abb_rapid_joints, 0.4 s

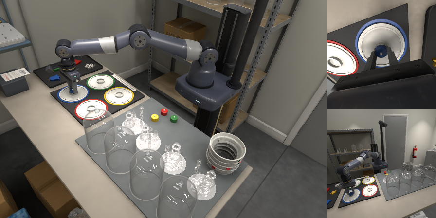R joints 34 80 14 0 86 -34, 632 -383 41, 0 -1 -100, 0 -100 1, 33. Torso joints 518. Base. Camera 1030 570 763, -58 -49 -65, -69 72 8
MoveAbsJ [33.7,79.9,13.8,-0.4,86.0,-33.8], vmax, fine, tool0;
g_MoveTo 32.8;
Set_torso [518.3];
Set_base [0.0,0.0,0.0];

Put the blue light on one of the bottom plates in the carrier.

MoveAbsJ [33.6,80.2,13.4,-0.4,86.2,-33.7], vmax, fine, tool0;
g_MoveTo 49.8;
Set_base [0.2,-0.1,0.0];
